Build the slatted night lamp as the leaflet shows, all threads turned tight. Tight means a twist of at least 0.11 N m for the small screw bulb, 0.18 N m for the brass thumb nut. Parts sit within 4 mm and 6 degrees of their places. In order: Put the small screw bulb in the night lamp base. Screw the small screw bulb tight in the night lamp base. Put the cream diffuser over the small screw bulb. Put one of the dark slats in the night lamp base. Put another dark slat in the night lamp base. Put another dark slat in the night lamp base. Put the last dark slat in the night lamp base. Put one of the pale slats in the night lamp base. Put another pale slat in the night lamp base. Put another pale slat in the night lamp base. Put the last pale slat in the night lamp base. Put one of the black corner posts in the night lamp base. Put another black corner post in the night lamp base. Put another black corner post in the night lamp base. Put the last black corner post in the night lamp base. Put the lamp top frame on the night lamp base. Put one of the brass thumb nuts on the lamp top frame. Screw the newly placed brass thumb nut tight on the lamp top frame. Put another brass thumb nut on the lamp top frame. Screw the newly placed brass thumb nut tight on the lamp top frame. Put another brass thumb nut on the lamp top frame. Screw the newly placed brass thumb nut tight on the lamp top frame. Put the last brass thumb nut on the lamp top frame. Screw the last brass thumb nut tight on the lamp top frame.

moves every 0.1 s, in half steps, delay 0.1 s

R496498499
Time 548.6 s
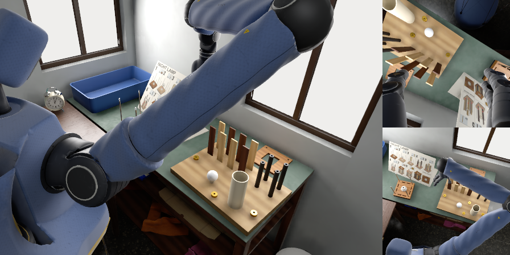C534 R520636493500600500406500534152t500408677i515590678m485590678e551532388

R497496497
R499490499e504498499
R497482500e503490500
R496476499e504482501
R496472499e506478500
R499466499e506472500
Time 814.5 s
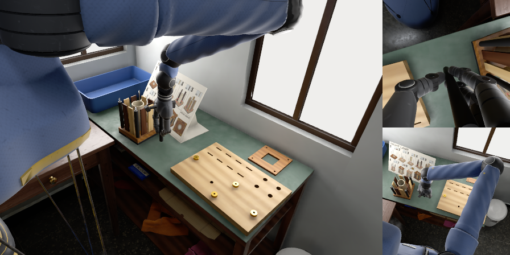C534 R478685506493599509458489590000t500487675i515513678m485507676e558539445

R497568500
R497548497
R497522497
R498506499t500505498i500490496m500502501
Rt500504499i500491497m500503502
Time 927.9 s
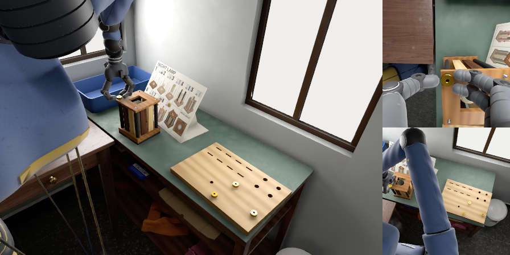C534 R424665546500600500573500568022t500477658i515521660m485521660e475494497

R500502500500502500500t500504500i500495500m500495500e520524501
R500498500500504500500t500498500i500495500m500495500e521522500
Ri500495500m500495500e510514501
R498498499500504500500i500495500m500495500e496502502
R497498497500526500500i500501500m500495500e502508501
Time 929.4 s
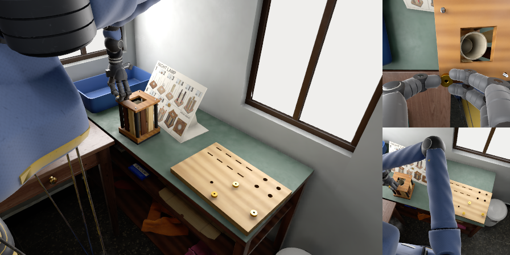C534 R424665546500600500559500419013t500479659i515514660m485514661e497517494

R498498499498602499500e519548493
R498500499498600499500
R498498499501600498500
R498498499501602498500
R498500499500602500500e512546492
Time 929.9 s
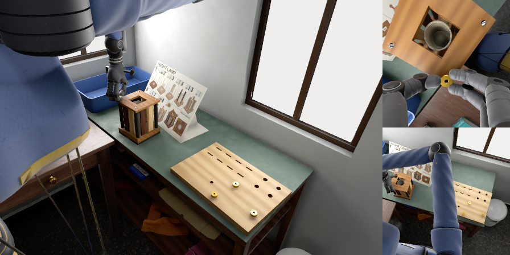C534 R424665546500600500459500409013t500479659i515514660m485514661e505533490

R498500499500602500500
R498500499498600499500
R498498499498600499500
R497498500500598500500e508540491
R497500500500598500500
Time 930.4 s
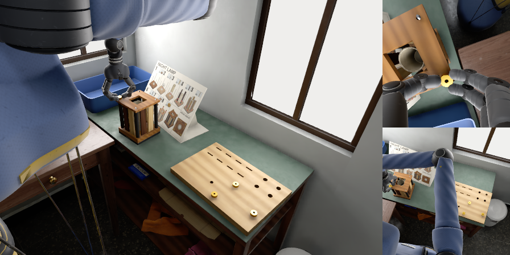C534 R424665546500600500402500480013t500479659i515514660m485514661e508545488

R498498499500598500500
R498498499500598500500
R497500500500598500500e501534493
R497500500500596500500
R497498500500596500500
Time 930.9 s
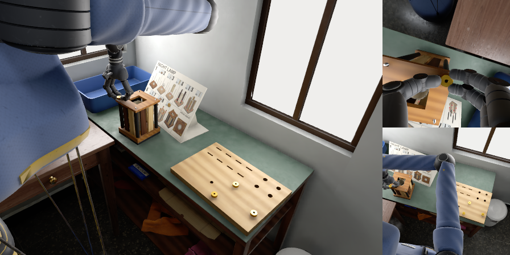C534 R424665546500600500420500559013t500479659i515514660m485514661e509553486

R497498500498596499500
R499500502498596499500
R497500500500594500500e498510499
R497498500500584500500e501468508
R497498500500564500500e498450514
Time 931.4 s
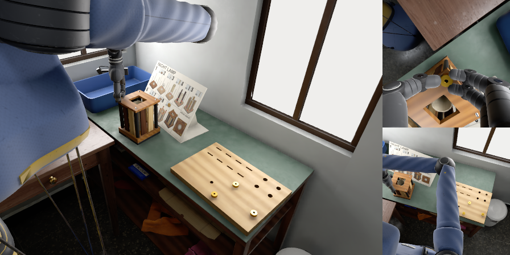C534 R424666546500600500496500600013t500479659i515514660m485514660e509560484

R497498500500532500500
hold
hold
R498496499500496500500t500503498m500497498e500484503
R498494499500490500500t500501499i500499499m500499499e496472507
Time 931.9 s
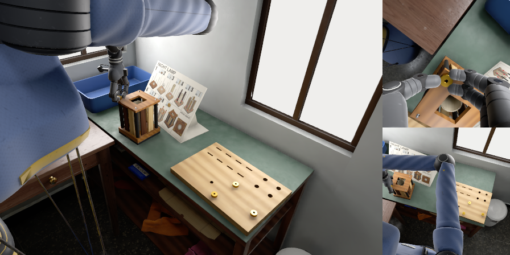C534 R424665546500600500517500599013t500478659i515514660m485514660e509553486

R497494500500466500500t500499500i500501500m500501500e496470507
R497494500500440500500t500498500i500502500m500502500
R498494499500420500500t500497500i500503500m500503500
R497496497500408500500t500496500i500504500m500504500e496462507
R497498497500402500500t500495500i500507500m500509500
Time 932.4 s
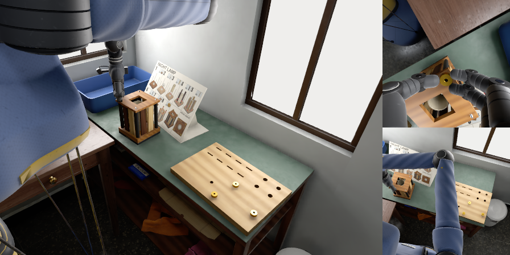C534 R424665546500600500460500592020t500475659i515518661m485517661e508544488

R496498499500398500500t500499499i500507499m500507499
R497498500500400500500t500502500i500504500e491462508
R498498499500398500500i500501500m500501500
R498498499500400500500e484458510
R498498499502400501500
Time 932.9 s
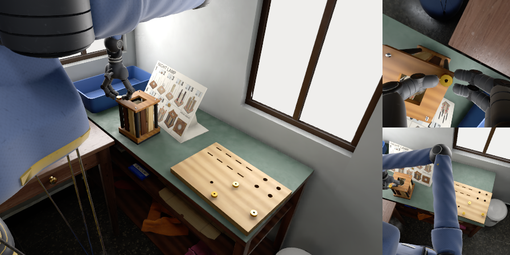C534 R424665546501600500404501529027t500475659i515524660m485524660e505535490

R497498500502398501500e484454510
R497500497500400500500
R497494500500400500500
R498496499500400500500e474454509
R498498499500400500500
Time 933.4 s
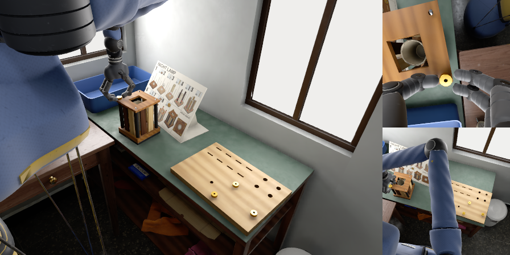C534 R424665546500600500422500438026t500475659i515523660m485524660e500522493

R498498499500400500500e469450508
R497498497500396500500
R497496497500394500500
R497496497500394500500e459454507
R500498500502394501500
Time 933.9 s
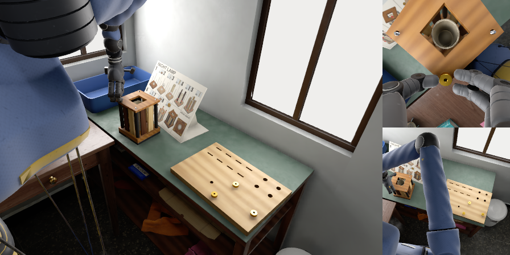C534 R424665546501600500509500400026t500475659i515523660m485524660e490508495

R498498499500394503500e455458506
R498498499500394500500
R498496499500396500500
R498498499500400500500e449466504
R498498499502408501500
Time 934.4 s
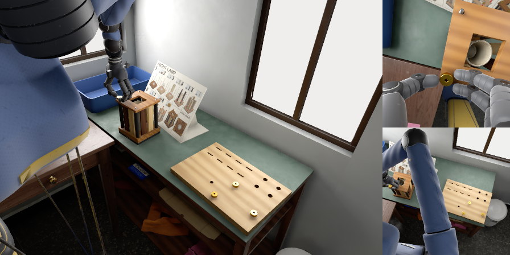C534 R424665546501600500593499462026t500475659i515523660m485524660e473493497

R497496497500418503500
R500496497499422502500e480492502
R501498498500424500500e502506501
R501498498500424500500e516512500
R498498499502424501500e528522501
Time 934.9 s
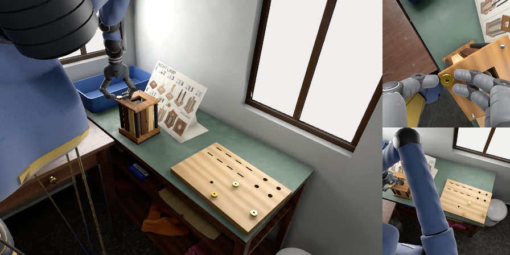C534 R424665546500600500596500529026t500475659i515523660m485524660e468489497

R497498497502426501500e540530500
R500498497500450500500e531526500
R498498499500480500500
hold
hold
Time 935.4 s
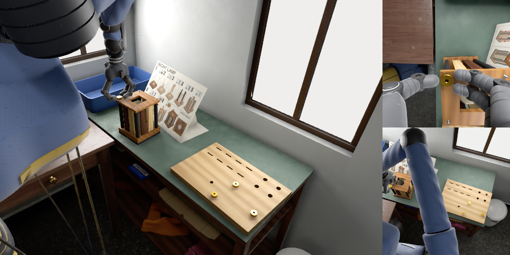C534 R424665546500600500573500568026t500475659i515523660m485524660e475493497

R498498499t500502500i500498500m500498500e510514501
R500500500t500505500i500495500m500495500e521522500
R500500500500502500500i500495500m500495500e524524500
R501498498500504500500t500504500i500495500m500495500e518520500
Rt500498500i500495500m500495500e504510501
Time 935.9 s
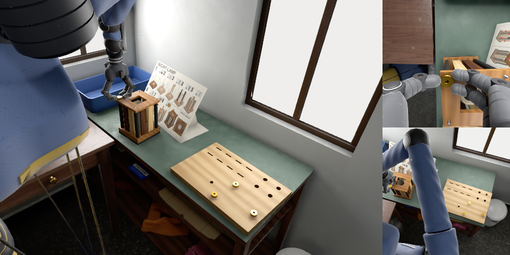C534 R424665546500600500574500567018t500478659i515519660m485519660e478496497

R498498499501508498500t500498499i500495500m500495500
R498498499501532498500i500494500m500495500e507512501
R497498497500560500500t500501499i500499499m500500499
R497498497500584500500t500504499i500499499m500499499
R498498499500598500500t500505498i500498498m500497498
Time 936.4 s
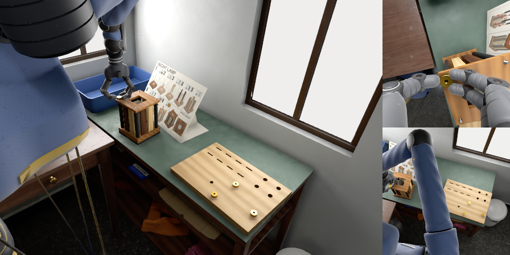C534 R424665546500600500592500540016t500477659i515515661m485516661e482499496

R500498497500604500500t500505498i500497498m500495498
R500498497500606500500t500505498i500496498m500494498e539552494
R498498499498606499500i500496498m500495498
R498498499498606499500
R497498497500606500500
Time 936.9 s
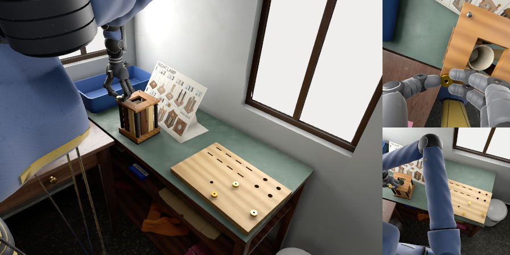C534 R424665546500600500578500437013t500478658i515514660m485515660e496515494

R498498499500604500500
R498498499498600499500
R498498499500600497500
R498498499500600497500e514542493
R497498497500602500500
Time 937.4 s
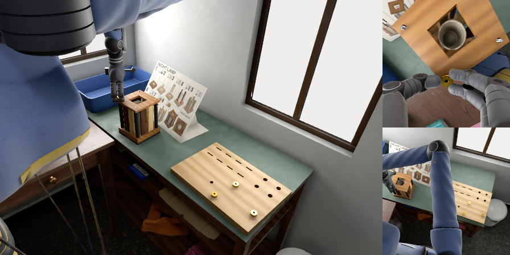C534 R424666546500600500502500400013t500479658i515514660m485515660e502527492

R498498499500600500500
R498498499500600500500
R497498500498602499500e505544494
R497498500498600499500
R497498500500600500500
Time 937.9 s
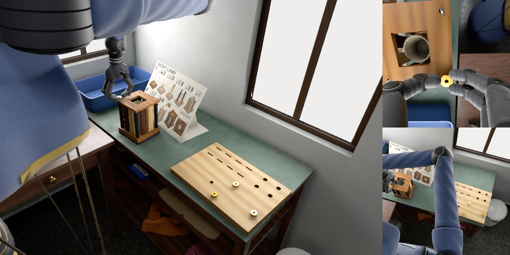C534 R424666546500600500419500441013t500479658i515514660m485515660e506539489

R497498500500600500500
R497498500498598499500e504534493
R497498500498598499500
R497498500500596500500
R497498500500596500500
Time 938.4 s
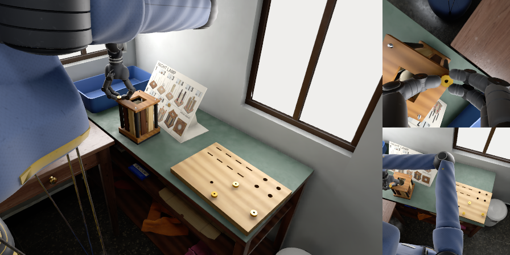C534 R424666546500600500405500530013t500479658i515514660m485515660e508550487

R499498502498598499500
R499498502498596499500e497528495
R499498502500596500500
R499498502500598500500
R499498502500592500500e496506502
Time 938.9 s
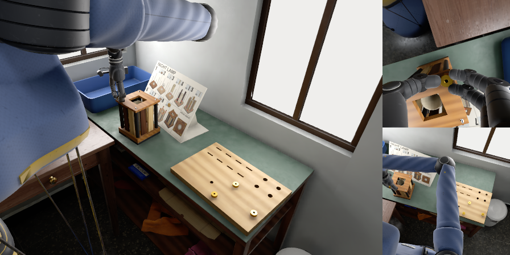C534 R424666546500600500465500594013t500479658i515514660m485515660e509559484

R499498502498582499500e498460511
R497498500500558500500e500450513
R499498502500528500500
R500496500
hold
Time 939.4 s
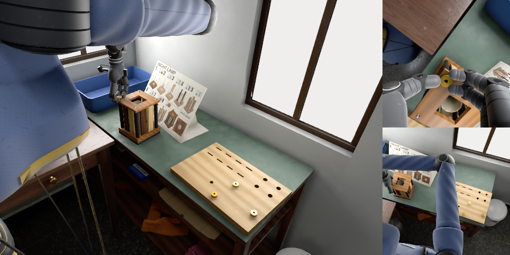C534 R424666546500600500518500598013t500478658i515514660m485514660e509554486

hold
R498496499501496498500t500503499i500499499m500498499e499482504
R498494499501490498500t500501500i500500501m500499500e500470506
R498492499500466500500t500498500i500502500m500502500
R498494499500440500500t500497500i500503500m500503500
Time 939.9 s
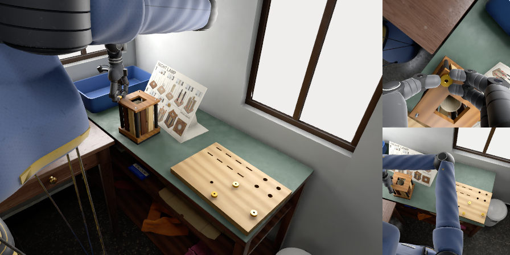C534 R424665546501600500513500599014t500478659i515515661m485515661e508551487

R498496499500418500500t500496500i500504499m500504499
R498496499500406500500t500495499i500508499m500508499e491462511
R498498499500402500500t500499500m500506500
R496498499500404500500t500501500i500504500
R496498499500402500500e489462509
